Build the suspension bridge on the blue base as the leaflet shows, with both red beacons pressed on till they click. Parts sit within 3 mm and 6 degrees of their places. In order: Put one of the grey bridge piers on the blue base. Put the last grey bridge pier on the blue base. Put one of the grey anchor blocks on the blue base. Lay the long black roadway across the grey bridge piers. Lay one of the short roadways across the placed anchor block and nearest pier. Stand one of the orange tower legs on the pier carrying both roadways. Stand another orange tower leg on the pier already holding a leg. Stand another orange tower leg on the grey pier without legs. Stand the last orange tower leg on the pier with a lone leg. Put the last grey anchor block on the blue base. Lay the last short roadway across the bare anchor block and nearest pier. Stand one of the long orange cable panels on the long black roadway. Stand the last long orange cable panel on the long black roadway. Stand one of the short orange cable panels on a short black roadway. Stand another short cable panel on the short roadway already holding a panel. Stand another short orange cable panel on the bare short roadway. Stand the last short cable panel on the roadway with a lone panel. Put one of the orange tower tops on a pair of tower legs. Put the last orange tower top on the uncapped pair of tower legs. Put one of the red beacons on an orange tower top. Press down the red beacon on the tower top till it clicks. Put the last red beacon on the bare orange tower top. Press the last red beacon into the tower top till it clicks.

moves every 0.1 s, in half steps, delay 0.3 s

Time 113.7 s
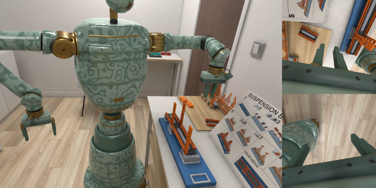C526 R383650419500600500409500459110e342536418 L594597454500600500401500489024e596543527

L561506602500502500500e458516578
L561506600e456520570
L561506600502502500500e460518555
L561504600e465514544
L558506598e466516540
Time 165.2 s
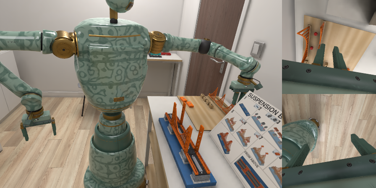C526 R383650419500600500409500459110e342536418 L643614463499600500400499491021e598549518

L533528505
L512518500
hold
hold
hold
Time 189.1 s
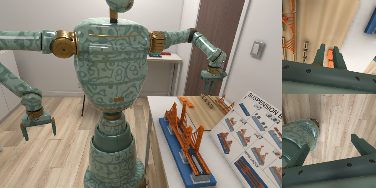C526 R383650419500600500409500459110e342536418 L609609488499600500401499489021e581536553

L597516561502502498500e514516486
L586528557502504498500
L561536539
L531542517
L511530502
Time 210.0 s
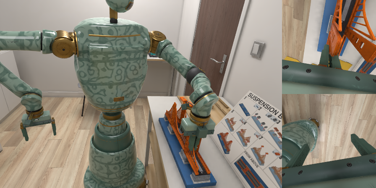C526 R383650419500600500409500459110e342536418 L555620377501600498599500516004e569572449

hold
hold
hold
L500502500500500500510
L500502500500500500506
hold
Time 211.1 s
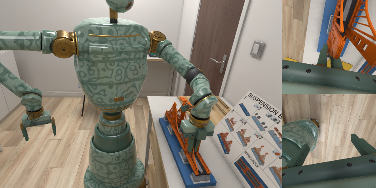C526 R383650419500600500409500459110e342536418 L555621377501600498599500516009e569573449

L508396513500488500500
L522408539500468500500
L539440565500448502500
L548478583502436502500
L551506591502428502512
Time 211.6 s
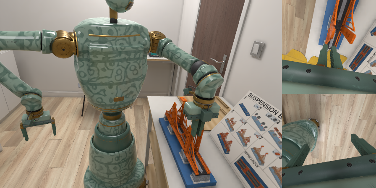C526 R383650419500600500409500459110e342536418 L557599381501600497597499526009e576560451

L551518591502428502500
L553520593502426502500
L553518593502426502500
L553520591502426502500
L555520588502428502500
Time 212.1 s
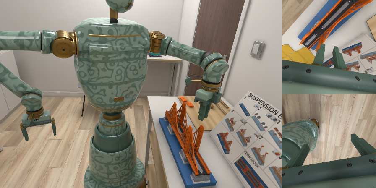C526 R383650419500600500409500459110e342536418 L571599405501600498559501581021e592556472

L556520586502428500500
L560518586502426500500
L560518582502428502500
L561518579500428502500
L561518579500428500500
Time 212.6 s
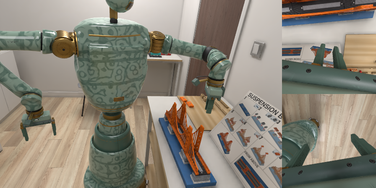C526 R383650419500600500409500459110e342536418 L584604426501600500503500600021e599553497

L561516579502428500500
L563518577502428500500
L568518570500430500500
L577518565500428500500
L585516553500430500500
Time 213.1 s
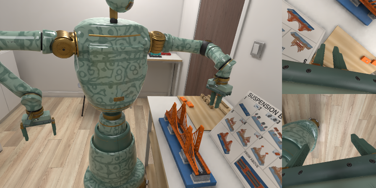C526 R383650419500600500409500459110e342536418 L600609446500600500442500581021e598548518

L595518537500430500500
L609518523500430500500
L615518510500432500500
L613516500500438498500
L595520497502450498500
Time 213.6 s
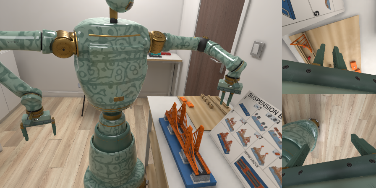C526 R383650419500600500409500459110e342536418 L624613458499600500404499529021e597546524

L560526496502468498500
L528526496500486498500
L508514497
L502504498500500498500
hold
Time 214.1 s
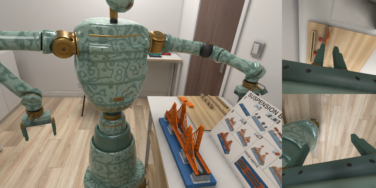C526 R384650419500600500409500459110e342536418 L644620458499600500400499491021e599552513

hold
Le500490500
hold
Le502482498
Le502478498
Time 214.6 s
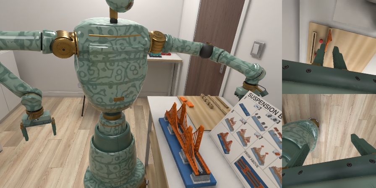C526 R384650419500600500409500459110e342536418 L645620458500600500400500491021e599552512

hold
Le501480496
hold
Le501476494
hold
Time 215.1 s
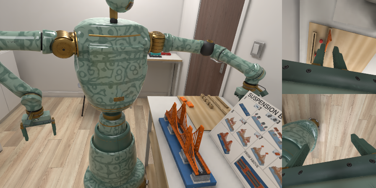C526 R383650419500600500409500459110e342536418 L644620458500600500400500491021e599547511

Le501480494
L498500500e501478492
Le500474490
Le500474488
hold
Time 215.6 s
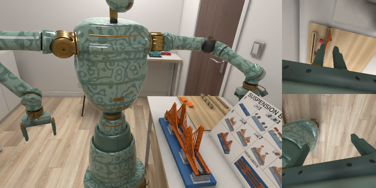C526 R383650419500600500409500459110e342536418 L644620458500600500400500491021e599542510

L500500502
hold
hold
hold
L502516500
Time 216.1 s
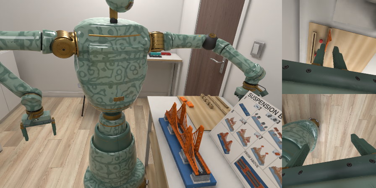C526 R383650419500600500409500459110e342536418 L645620458500600500400500491021e599539508

L504536497500500498500
L504550497
L500552500e502530486
L500544502e501532492
L500534502e499526496
L500518500
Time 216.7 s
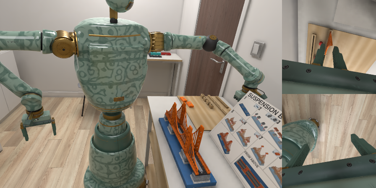C526 R383650419500600500409500459110e342536418 L645628457500600500400500491021e600543504

hold
hold
L500498500500500500485
L500500500
hold
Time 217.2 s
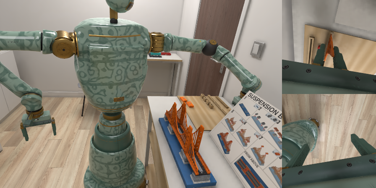C526 R383650419500600500409500459110e342536418 L645634457500600500400500491021e600546504

L498500500500500500497
hold
hold
L500498500500500500508
L500484500
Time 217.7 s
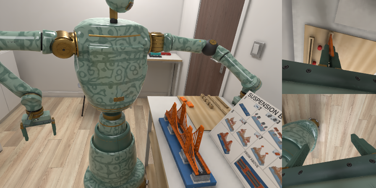C526 R383650419500600500409500459110e342536418 L645634457500600500400500491003e600546504

L500468500
L500448502
L500436502
L500438500
L498452500
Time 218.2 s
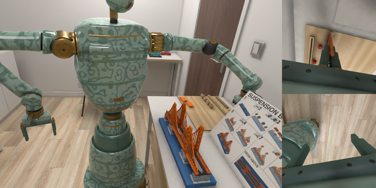C526 R383650419500600500409500459110e342536418 L645630457501600500400501491004e600544506

L500472500
hold
hold
hold
L496476501500502500507
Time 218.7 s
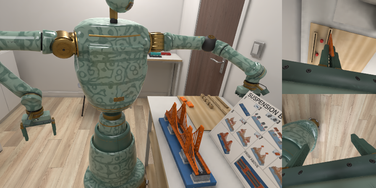C526 R383650419500600500409500459110e342536418 L645618458501600500400501491004e599542510

L490452502500506500500
L466432501500518500500
L439428502500532500500
L413440500500546502500
L396456496500558502500
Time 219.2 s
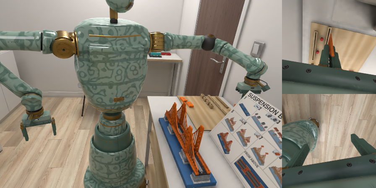C526 R383650419500600500409500459110e342536418 L642609458501600500400501497004e599540514

L393468487500566502500
L399470476500568502500
L411470464500570502500
L419468452500570502500
L432470442502570502500
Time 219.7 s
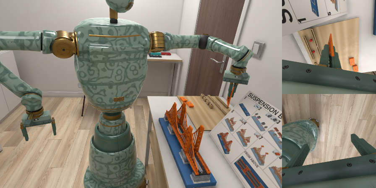C526 R383650419500600500409500459110e342536418 L618598455501600499411502546004e597542525

L441470433500570502500
L446470428500568502500
L450468427500568502500e503468429
L450468427500568500500e500468427
L450468427498568500500e497470428
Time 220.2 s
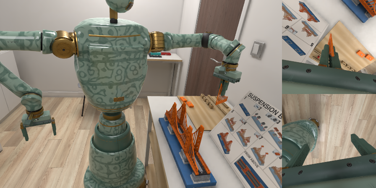C526 R383650419500600500409500459110e342536418 L599589438500600500461500592004e599536512

L452468427498568500500
L453468424498568500500
L455470422498568500500
L457468422500568500500
L459468421500568500500
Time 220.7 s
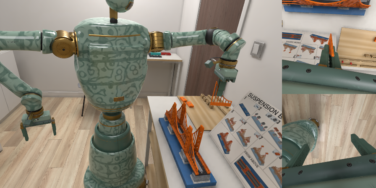C526 R383650419500600500409500459110e342536418 L588581421500600500516500599004e598529492

L460468417498568500500
L460470417498568500500
L461470419498568500500
L461472419498568500500
L463482419498566498500
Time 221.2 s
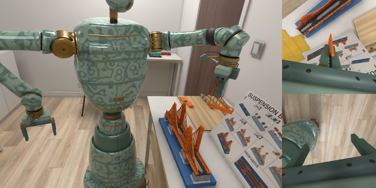C526 R383650419500600500409500459110e342536418 L576573397500600500575500566004e590527470

L468518424498562498500
L471556436498552498500
L484590462498532500500e483554470
L495610485498514500500
L502618498
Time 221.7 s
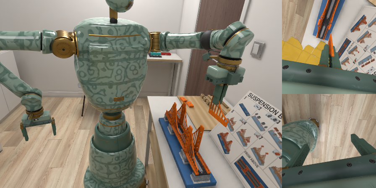C526 R383650419500600500409500459110e342536418 L568575379500600500598500522004e578532450

L502616502
L502612502500500498500
L500602502
L500578502
L500552502
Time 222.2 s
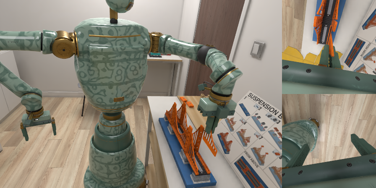C526 R383650419500600500409500459110e342536418 L567604377500600500599500516004e577548449

L500524502
L500508502
hold
hold
hold
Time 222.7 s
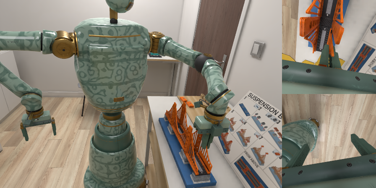C526 R383650419500600500409500459110e342536418 L567617377500600500599500515004e576555449

hold
L501500504
L499504508
L500506512498498500500
L500506510
L499506506
L500508502
L500508500
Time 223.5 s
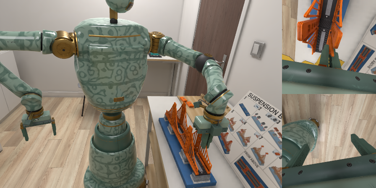C526 R383650419500600500409500459110e342536418 L567618379500600499599500516004e578556451

L500508500
L500508502
L500498500
L500498500
hold
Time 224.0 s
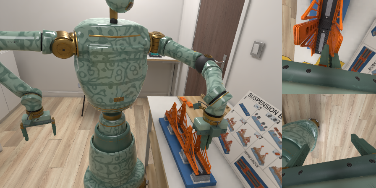C526 R383650419500600500409500459110e342536418 L567619379500600498599500516004e578557451

hold
hold
hold
hold
L500498502500500498500
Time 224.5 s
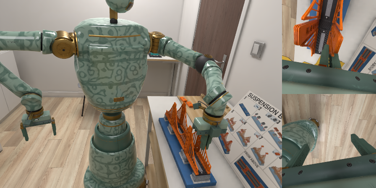C526 R383650419500600500409500459110e342536418 L567619379500600499599500516004e578557451

L500500502500502498500
L502500502
L502500502
L504500501
L504500501
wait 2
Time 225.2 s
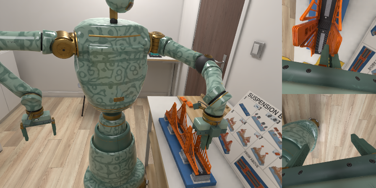C526 R383650419500600500409500459110e342536418 L567619379501600499599500515004e578557451

L500502500
L498502500
L498506500
L498508500
L500500500
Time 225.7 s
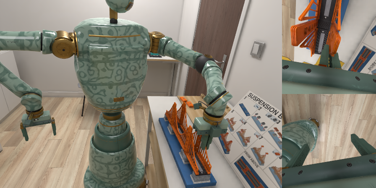C526 R383650419500600500409500459110e342536418 L567620379501600499599500515004e578557451

hold
hold
hold
hold
hold
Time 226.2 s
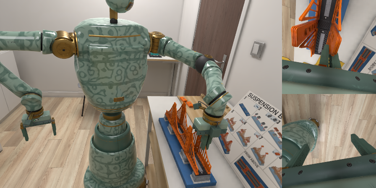C526 R383650419500600500409500459110e342536418 L567620379501600499599499515004e578557451

L500498500
L500496500502500500500
L500494500504502501500
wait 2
L498502500
L498504500
L500508502
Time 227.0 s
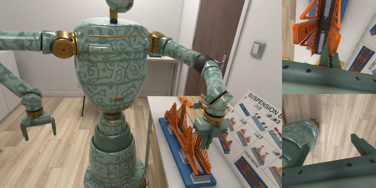C526 R383650419500600500409500459110e342536418 L567619379500600501599500515004e577556450

L500510502
L500512500
L500510500
hold
L500498500
